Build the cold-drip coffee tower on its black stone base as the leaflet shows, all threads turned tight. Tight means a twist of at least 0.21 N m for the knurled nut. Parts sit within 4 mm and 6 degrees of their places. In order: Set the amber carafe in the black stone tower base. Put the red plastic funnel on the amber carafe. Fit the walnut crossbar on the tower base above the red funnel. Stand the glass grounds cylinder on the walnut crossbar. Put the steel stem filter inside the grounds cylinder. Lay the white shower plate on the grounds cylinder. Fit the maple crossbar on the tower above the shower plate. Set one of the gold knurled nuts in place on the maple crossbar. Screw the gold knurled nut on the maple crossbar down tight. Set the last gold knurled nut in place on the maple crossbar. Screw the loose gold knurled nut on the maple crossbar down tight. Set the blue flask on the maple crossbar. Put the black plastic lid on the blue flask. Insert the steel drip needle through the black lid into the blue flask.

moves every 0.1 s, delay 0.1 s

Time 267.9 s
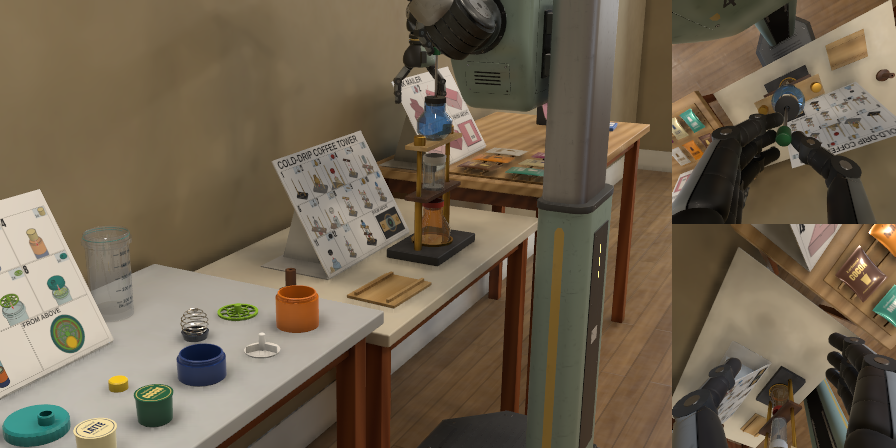C517 R561602897500600500599500515100t500441645i523558647m500558647r477557647e631513898 L563558806507600502414507450013t500516645i523490646m500485647r477489646e515473742

L501494499
L501495498498500500500
L500497498496500501500
L501499499496500502500
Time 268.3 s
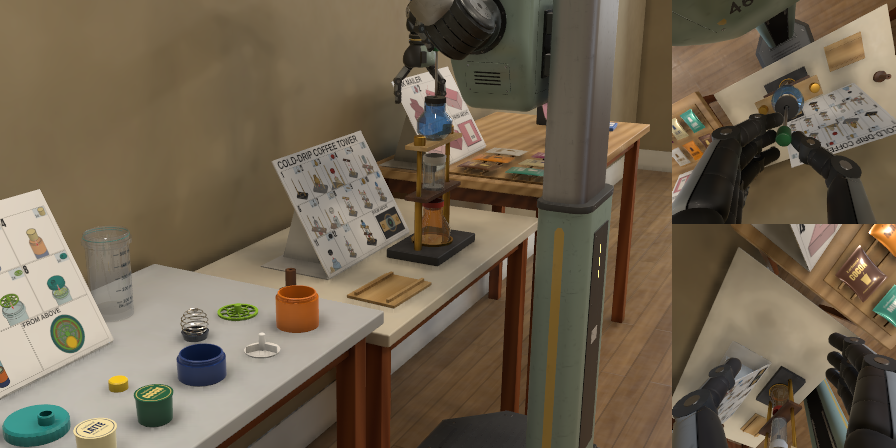C517 R560602897500600500599500515100t500441645i523558647m500558647r477557647e631513898 L563556806507600499414505449013t500516645i523490646m500485647r477489646e517472743

L501499500495500502500
L500499499495500502500
L500499499495500502500
L500499498496500502500
